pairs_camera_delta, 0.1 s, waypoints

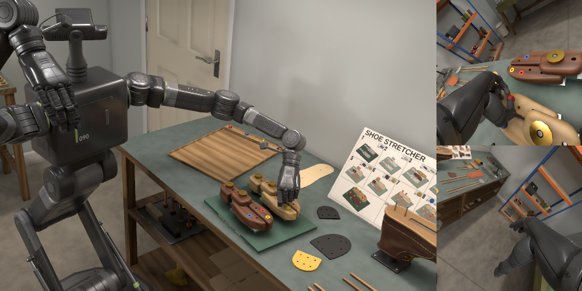R -340 -65 1020, -6 88 47, 74 36 -58, 96, tips 15 -12 123, 21 106 124, 4 106 125, -13 107 122, -28 104 102. L 215 200 1647, -6 88 47, 20 -45 87, 5, tips 18 -32 107, 18 -60 108, 6 -45 65, -10 -42 58, -22 -41 53. Base. Camera 1022, 6 -88 -47

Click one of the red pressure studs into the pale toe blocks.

R: position x=+0 y=+0 z=+0 rotation rx=+0.1 ry=+0.1 rz=-0.1 | L: position x=-1 y=+3 z=+1 rotation rx=+0.4 ry=-0.2 rz=+0.1 grip=-5 thumb thumb_x=+1 thumb_y=-9 thumb_z=-5 index index_x=+2 index_y=+11 index_z=-6 middle middle_x=+0 middle_y=+0 middle_z=+0 ring ring_x=+0 ring_y=+0 ring_z=+0 little little_x=+0 little_y=-1 little_z=-1 | base forward=+0 left=+0 turn_left=+0.0
